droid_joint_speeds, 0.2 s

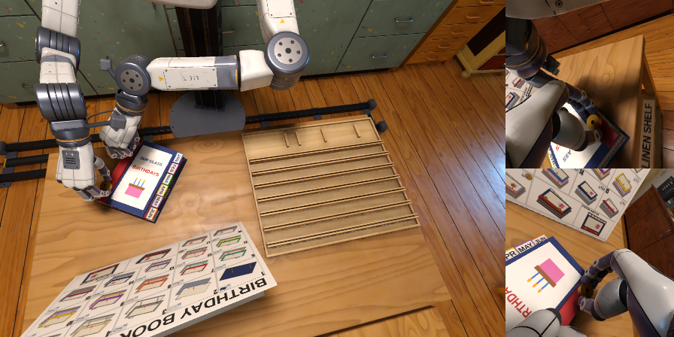R joints 45 13 -39 86 17 -82 34, 657 -84 67, 0 0 -100, 100 6 0, 19, tips 15 29 124, 24 63 125, 6 63 125, -10 43 56, -22 42 50. L joints 72 20 -88 99 44 -63 51, 540 -59 68, 0 0 -100, -82 57 0, 21, tips 15 -28 125, 24 -64 126, 6 -64 125, -10 -41 66, -22 -39 59. Torso joints 658. Base. Camera 815 269 656, -40 3 -92, -11 99 8

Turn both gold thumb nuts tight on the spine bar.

[0.03, 0.16, 0.02, -0.03, 0.56, 0.32, -0.75, 0.74, 0.000, -0.025, 0.005, 0.004, 0.024, 0.001, 0.003, 0.022, 0.001, 0.000, 0.000, 0.000, 0.000, 0.000, 0.000, 0.00, 0.00, 0.00, -0.02, 0.03, 0.02, -0.04, 0.82, -0.001, -0.009, 0.002, 0.001, 0.030, 0.002, 0.000, 0.022, 0.001, 0.000, 0.000, 0.000, 0.000, 0.000, 0.000, 0.000, 0.000, 0.000, 0.00]
